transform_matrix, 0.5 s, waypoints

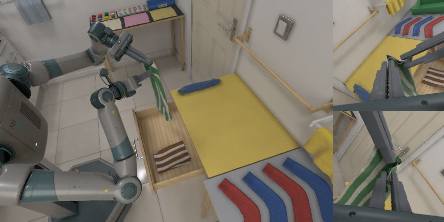R 651 88 1112, 77 59 -24, 61 -57 55, 11. L 667 134 1136, 69 -55 -47, -70 -65 -28, 3. Base. Camera 582 -583 1641, 12 63 -77, 95 -29 -9
right matrix: -0.189 0.611 0.769 0.651 0.576 -0.566 0.590 0.088 0.796 0.554 -0.245 1.112; gripper: 0.011
left matrix: 0.156 -0.704 0.693 0.667 -0.523 -0.654 -0.547 0.134 0.838 -0.277 -0.470 1.136; gripper: 0.003
base: 0.000 0.000 0.000

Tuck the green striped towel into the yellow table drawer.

right matrix: -0.169 0.713 0.680 0.658 0.559 -0.499 0.662 0.078 0.812 0.492 -0.314 1.111; gripper: 0.006
left matrix: 0.135 -0.784 0.606 0.671 -0.531 -0.573 -0.624 0.128 0.836 -0.238 -0.494 1.131; gripper: 0.000
